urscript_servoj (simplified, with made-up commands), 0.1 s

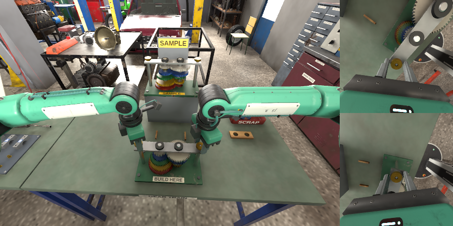R joints 92 41 -90 129 -89 90 160, 424 -126 167, 1 0 -100, -95 -31 -1, 40. L joints 87 37 -85 124 90 -94 -162, 443 106 168, 0 0 -100, -93 -36 0, 40. Torso joints 655. Base. Camera 138 -3 602, 73 -2 -68, -3 -100 0
right: servoj([1.6116, 0.7079, -1.5780, 2.2504, -1.5495, 1.5657, 2.7999])
right: rq_move(162)
left: servoj([1.5258, 0.6416, -1.4843, 2.1689, 1.5736, -1.6409, -2.8229])
left: rq_move(163)
set_torso([0.655])
set_base([0.000, 0.000, 0.0000])

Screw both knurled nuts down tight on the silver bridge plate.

right: servoj([1.5984, 0.7112, -1.5629, 2.2501, -1.5508, 1.5721, 2.3341])
left: servoj([1.5168, 0.6417, -1.4766, 2.1685, 1.5698, -1.6457, -2.3616])
